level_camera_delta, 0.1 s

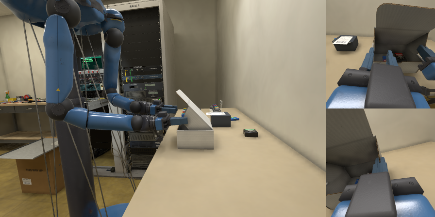R 85 178 757, 97 -7 -22, -22 4 -97, 2. L 51 160 950, 96 7 -26, -27 11 -96, 38. Base. Camera 304, -1 16 99, 100 6 0

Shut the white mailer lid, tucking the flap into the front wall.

R500500500500500499498 L484474488522503502512 B500500500
